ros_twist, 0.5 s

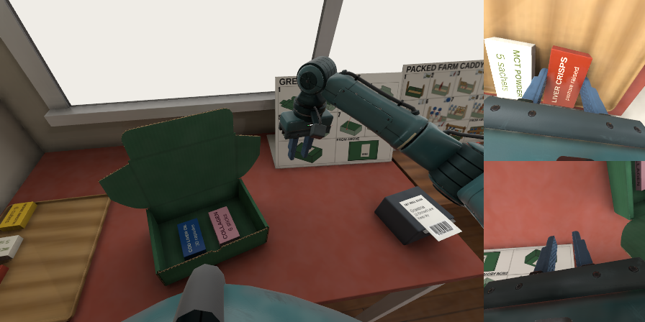R 525 -217 170, -1 1 -100, -10 99 1, 26. L 367 560 22, 0 0 -100, -100 0 1, 52. Base. Head -8 44. Camera 110 -11 571, 71 -10 -70, -14 -99 0

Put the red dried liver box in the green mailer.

right_twist: {linear: {x: 0.000, y: 0.000, z: 0.000}, angular: {x: 0.00, y: 0.00, z: 0.00}}
right_gripper: {position: 0.026}
left_twist: {linear: {x: -0.001, y: -0.027, z: 0.081}, angular: {x: 0.00, y: 0.00, z: -0.05}}
left_gripper: {position: 0.042}
cmd_vel: {linear: {x: 0.000, y: 0.000}, angular: {z: 0.000}}
head: {pan: 0.00, tilt: 0.00}
